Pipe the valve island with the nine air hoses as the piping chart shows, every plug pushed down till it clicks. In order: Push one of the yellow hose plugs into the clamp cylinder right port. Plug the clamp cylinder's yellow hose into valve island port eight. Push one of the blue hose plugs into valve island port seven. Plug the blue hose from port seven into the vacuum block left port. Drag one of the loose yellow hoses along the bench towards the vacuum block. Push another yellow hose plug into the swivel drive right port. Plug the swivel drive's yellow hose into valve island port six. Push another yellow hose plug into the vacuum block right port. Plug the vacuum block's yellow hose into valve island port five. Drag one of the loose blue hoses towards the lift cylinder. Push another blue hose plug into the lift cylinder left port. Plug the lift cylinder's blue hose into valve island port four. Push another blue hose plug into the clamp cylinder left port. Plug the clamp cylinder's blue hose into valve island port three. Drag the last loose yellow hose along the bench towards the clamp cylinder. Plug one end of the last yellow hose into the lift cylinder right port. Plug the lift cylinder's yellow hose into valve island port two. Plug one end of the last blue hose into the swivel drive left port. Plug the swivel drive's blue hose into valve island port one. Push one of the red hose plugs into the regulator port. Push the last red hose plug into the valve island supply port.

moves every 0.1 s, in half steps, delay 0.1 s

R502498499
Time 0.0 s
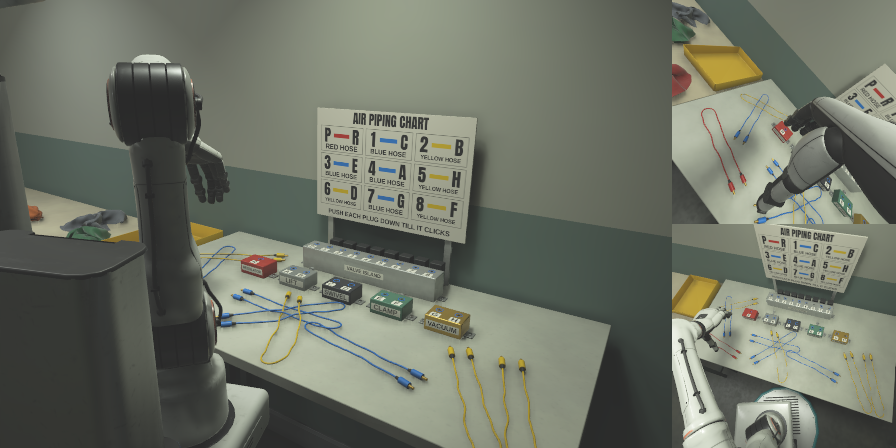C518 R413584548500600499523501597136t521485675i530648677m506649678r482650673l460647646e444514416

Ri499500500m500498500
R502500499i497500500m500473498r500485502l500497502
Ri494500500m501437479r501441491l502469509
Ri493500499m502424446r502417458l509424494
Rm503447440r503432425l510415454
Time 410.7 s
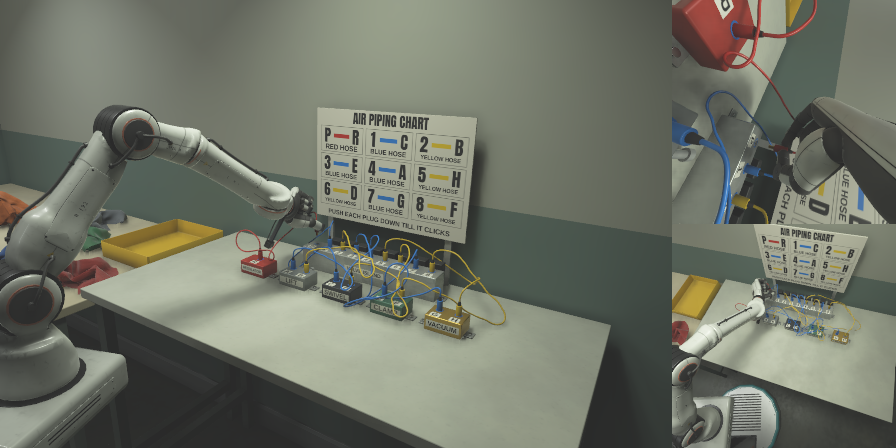C518 R490621620575548546448500585000t524553654i526581656m509565588r486562579l469559572e400533499

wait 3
R500512497499500498500
R502524496
R502528496
R500518497
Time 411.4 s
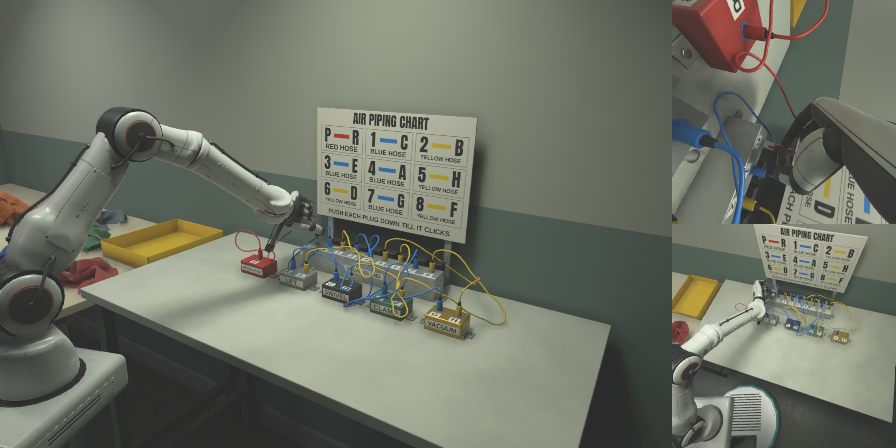C518 R491624620575548545448501585000t524553654i526581656m509565588r486562579l469559572e400534500

R497516497
R497514497
R499512498
R499510498
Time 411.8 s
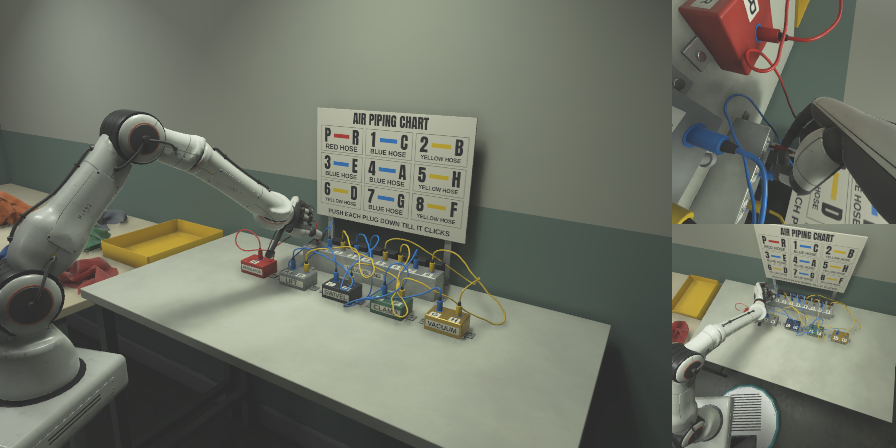C518 R491628620575548545448501585000t524553654i526581656m509565588r486562579l469559572e402536501

hold
Rt502509496i502491496m500500501
Rt502511495i502489495
Rt502513494i502488494
Rt502514493i502486493
Rt502516492i503485492
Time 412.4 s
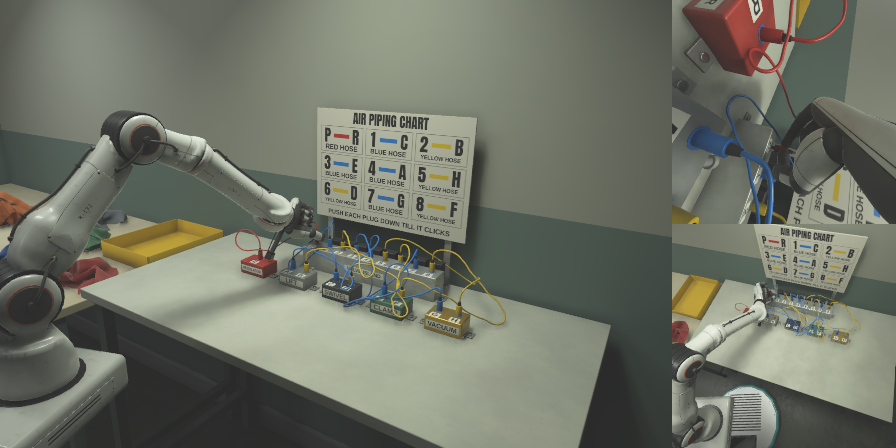C518 R491629620575548545448501585000t524554654i526581656m509565589r486562579l469559572e402536501

hold
hold
R499506498
R500512500
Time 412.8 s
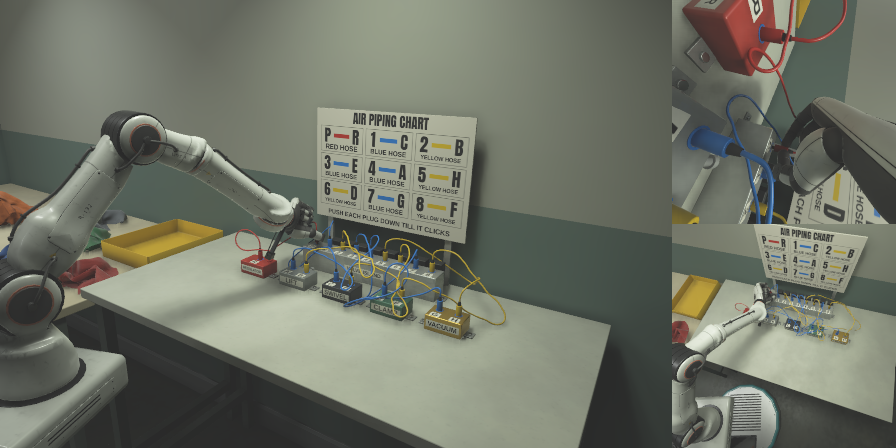C518 R491629620575548545448501585000t524554654i526581656m509565589r486562579l469559572e402536501

R500516497
R500520497
R499520496
R496520495
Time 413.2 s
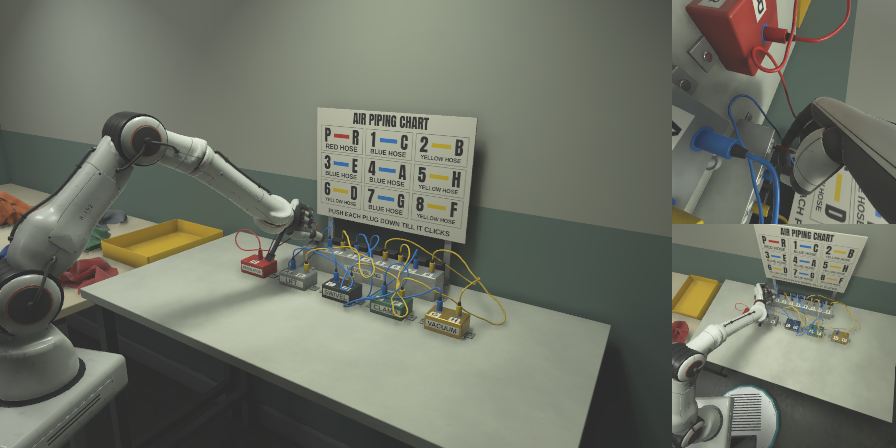C518 R491630620575548546448501585000t522554654i526581656m509565589r486562579l469559572e403537502

R496518495497502500500
R495518494
R495520494
R496520493
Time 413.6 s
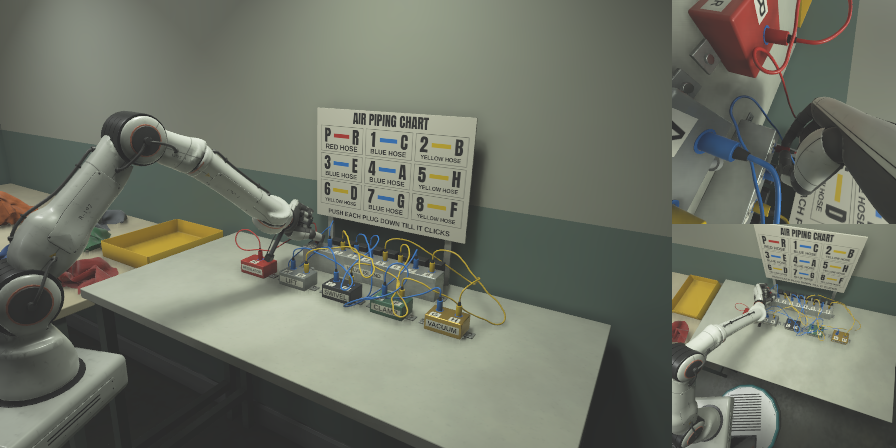C518 R490630620576548545448501586000t521554654i526581656m509565589r486562579l469559572e402537502

R498522494
hold
R497522497
hold
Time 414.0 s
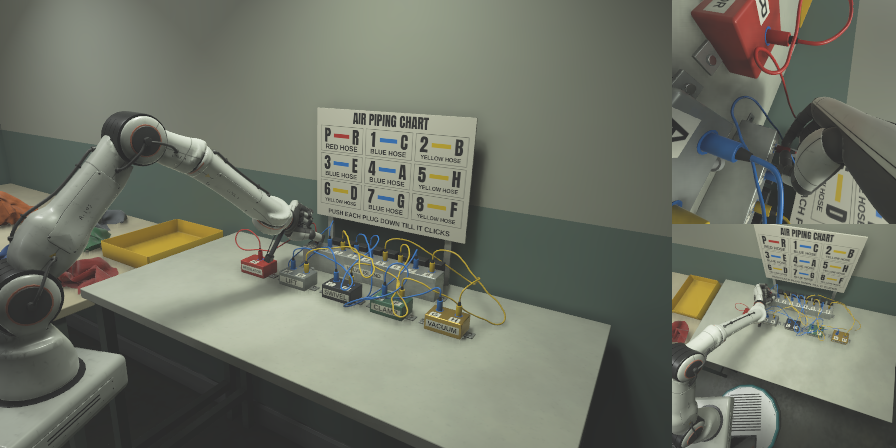C518 R490631620576547545448501586000t520554653i526581657m509565589r486562579l469559572e402537502

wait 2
R499520496
R500520497
R502522499
R500522497
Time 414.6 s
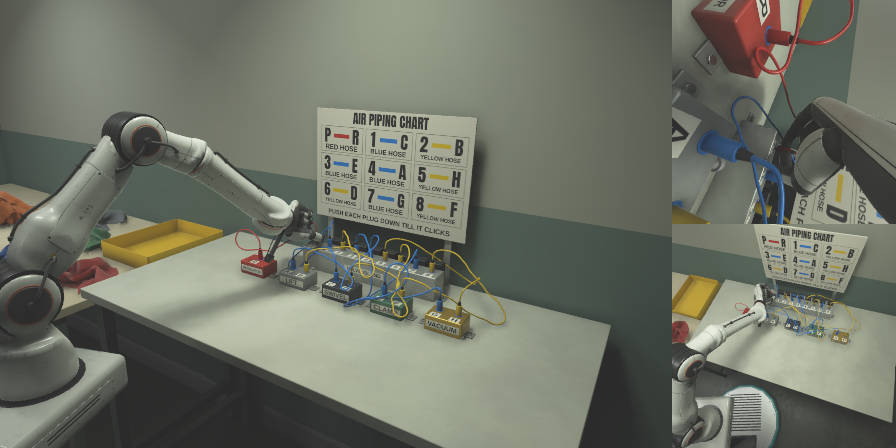C518 R490631620576548545448501586000t520554653i526581656m509565589r486562579l469559572e402537502

R496522495
R494522492
R492524494
hold
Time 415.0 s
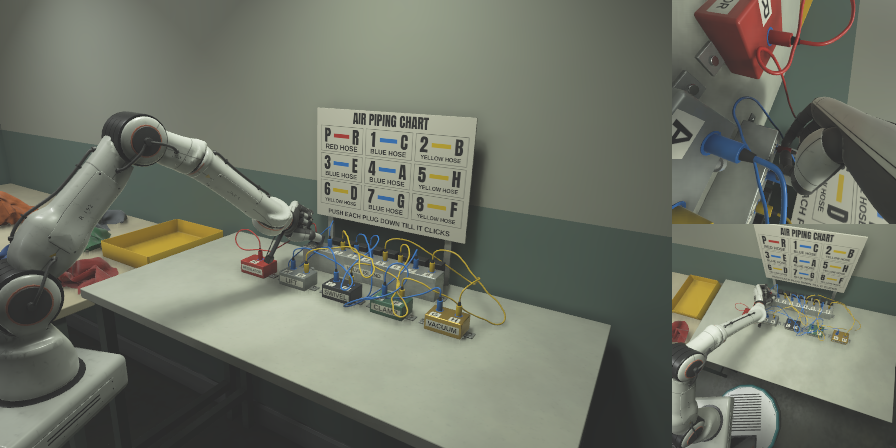C518 R490631619576548545448501586000t520554654i526582657m509565589r486562579l469559572e402537502

hold
R497518497
hold
hold
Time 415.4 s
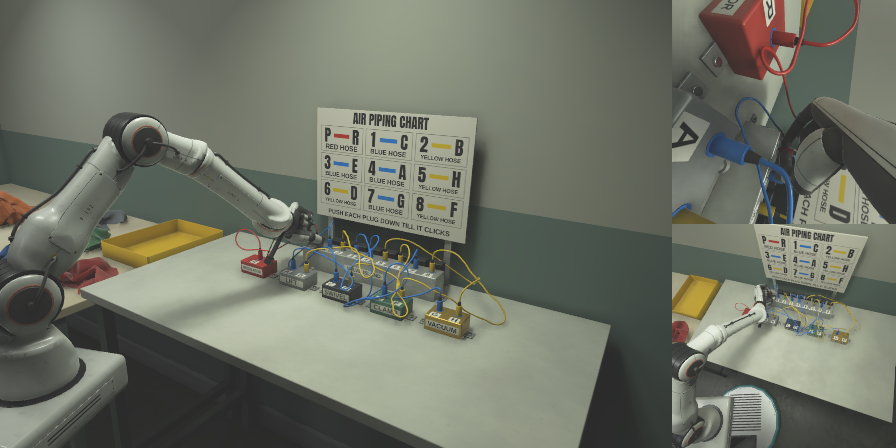C518 R490632619576548545448501586000t521554654i526582657m509565589r486562579l469559572e403537502

hold
R497506497t505513494i503486492m500499501r500499501l500500501
R496500498t504504497i501494495m500498506r500496504l501499502
Rt504494500i500503498m500501510r500496511l501497507
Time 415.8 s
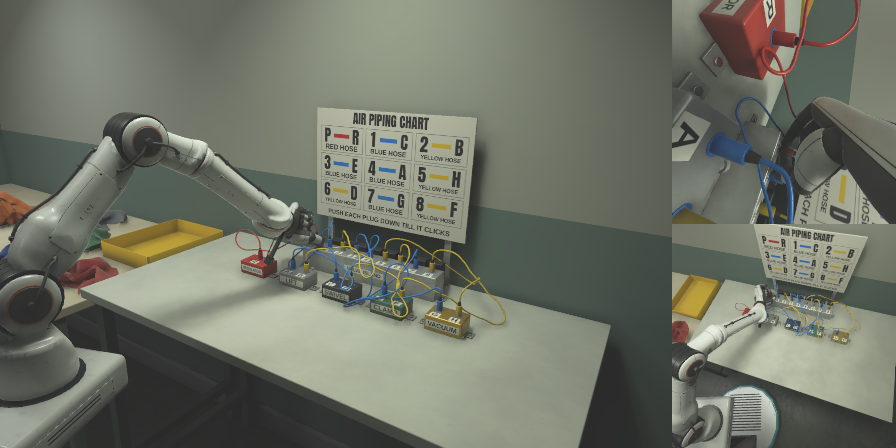C518 R490632619575548545448501586000t521554654i526582657m509564590r486561580l469559572e403537502

R496500498t503490502i499507500m500499513r500498508l501497511
Rt502490502i499508501r500499505l501498509
R496492495t500494501m500498506r500500503l501499505
R489488493t500499499m500500504r500500503
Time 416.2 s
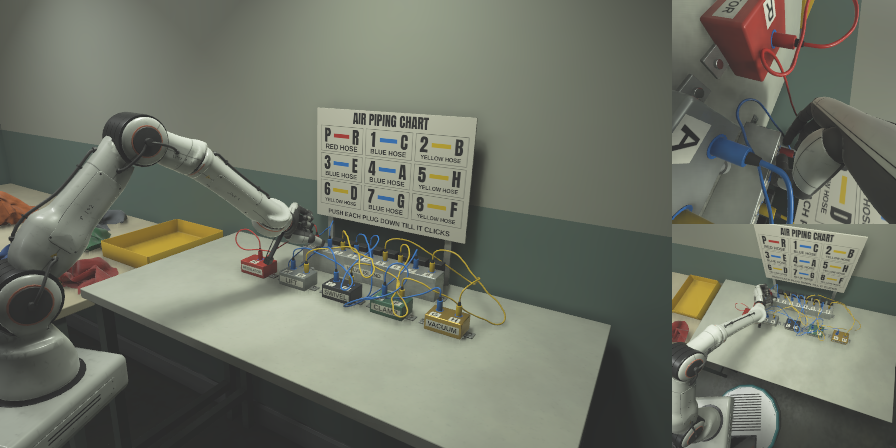C518 R490632619575548544448502586010t525544655i525589657m509562604r486557590l470555584e402537502

R481482490r500500503l500500501
R474472485t500501500m500500501r500500503
R472462482m500500499
R473458483
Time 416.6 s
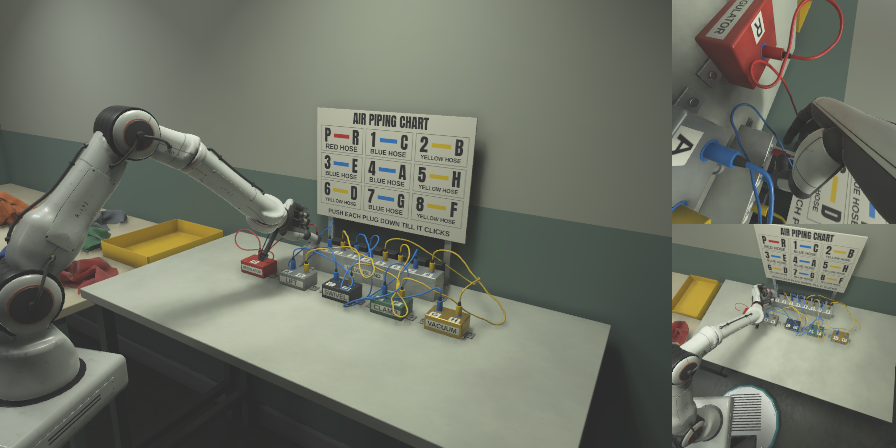C518 R486628617576548545448502586010t524544655i525590657m509562606r486557593l469555585e399534500

R480462488i500499500
R489476493
hold
hold
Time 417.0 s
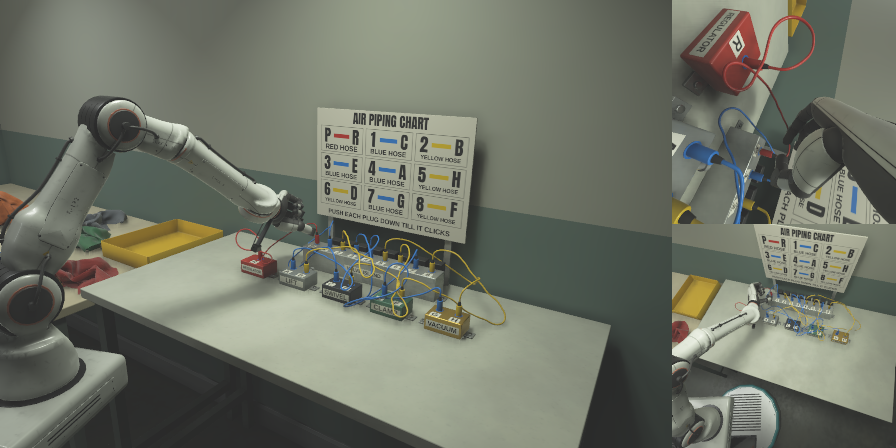C518 R483622615576548545448502586010t524545655i525589657m509562605r486557594l469555585e395529495

hold
hold
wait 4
R509500505501500502500
R520504512
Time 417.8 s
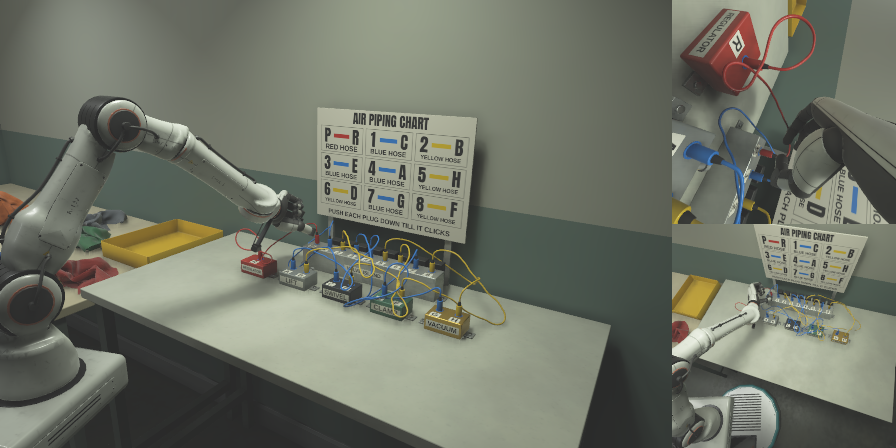C518 R483622615575548545448502586010t524545655i525589657m509562605r486557594l469555585e395529496

R526506515500500503500
R526506515
R527504514501500502500
R526506512
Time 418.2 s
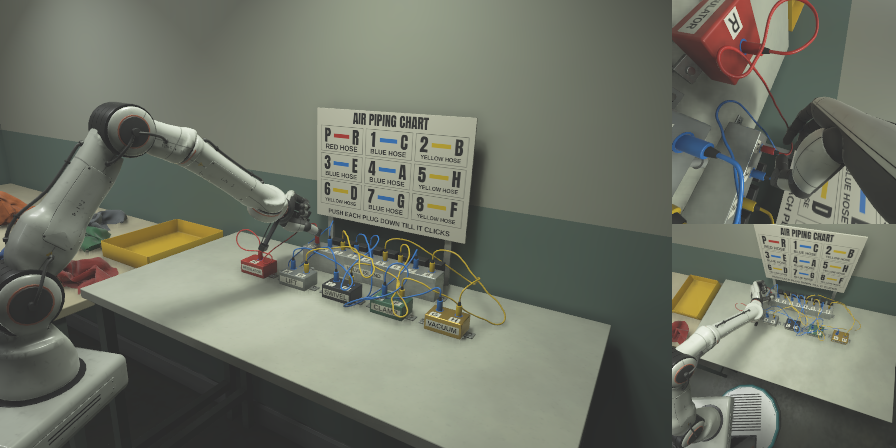C518 R488624619575550544449501586010t524545655i525589657m509562605r486557594l469555585e400534499

R516506507501498502500
R504506502
hold
R497500497
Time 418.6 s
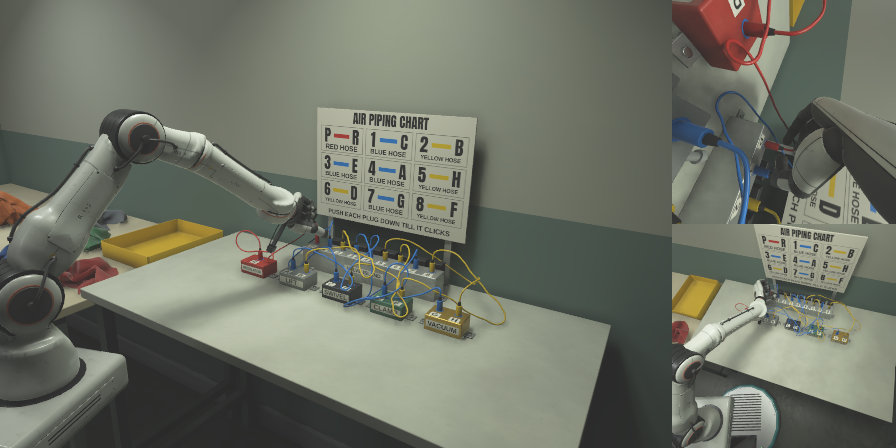C518 R491626620574550545448500585010t524545655i525589657m509562605r486557594l469555585e402536500

hold
R499498498
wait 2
Rt500504500i501495500
hold
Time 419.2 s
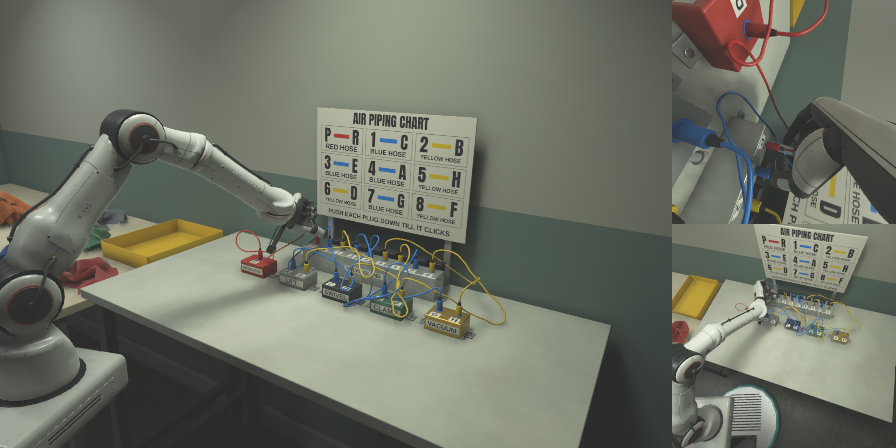C518 R491626620574550545448500585010t524545655i525589657m509562605r486557594l469555585e402536500

Rt500504500i501495500
Rt500503500i500495500
Rt500503500i500495500
Rt500503500i500494500
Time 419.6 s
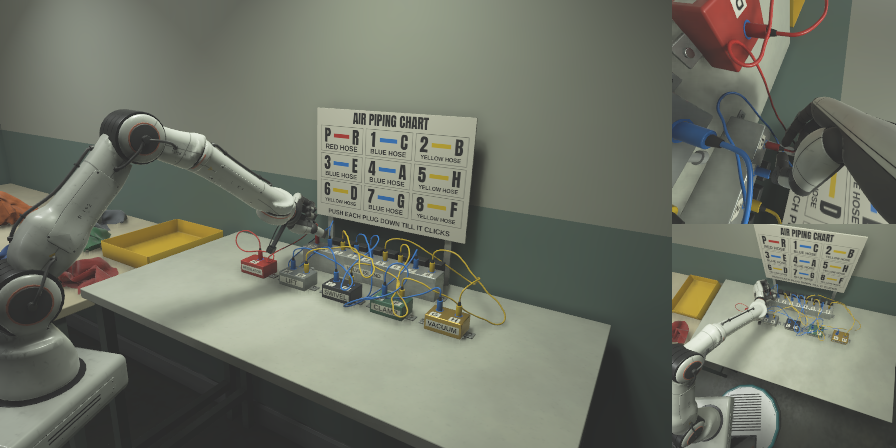C518 R491626620574550545448500585002t525549655i526583657m509562605r486557594l469555585e402536500

Rt500504500i501494500
Rt500504500i501494500
Rt500504500i500499499
Rt500502499i500496498
